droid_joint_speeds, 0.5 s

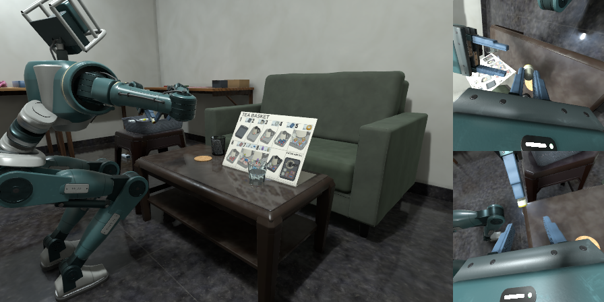R joints 70 55 -70 116 -70 55 -38, 407 -66 644, 1 77 -64, 100 -1 0, 60. L joints 76 47 -75 117 101 -57 64, 399 25 641, 0 -71 -71, 0 71 -71, 18. Torso joints 22. Base. Camera -271 -1166 817, 69 67 -26, 70 -72 -1

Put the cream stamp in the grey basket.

[0.04, 0.37, -0.04, -0.31, 0.06, 0.44, -0.44, 0.13, 0.21, 0.15, -0.02, -0.22, 0.03, -0.32, 0.07, 0.86, 0.002, 0.000, 0.000, 0.000]
